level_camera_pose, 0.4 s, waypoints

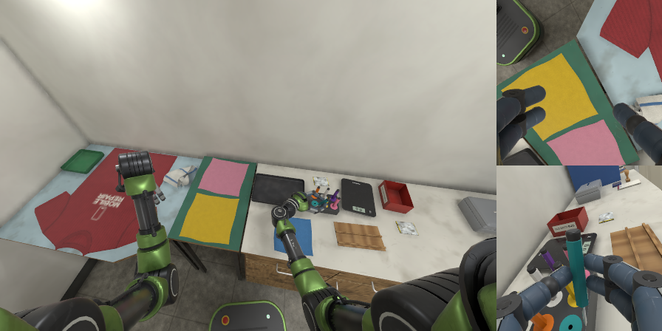R 346 775 441, 96 25 11, 4 25 -97, 10, tips 0 -15 145, 12 12 146, -12 13 146. L -365 621 393, 0 100 -1, -71 0 71, 66, tips 0 42 145, 12 -41 146, -12 -41 146. Base. Camera 1771, 0 76 65, 100 0 0
R587694360596525511504525403010t500500500i500500500m500500500 L409655348500600499429500571066t500500500i500500500m500500500 B500500500

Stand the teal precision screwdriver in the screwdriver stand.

R584696371595508531531505405000t500509497i500493498m500493497
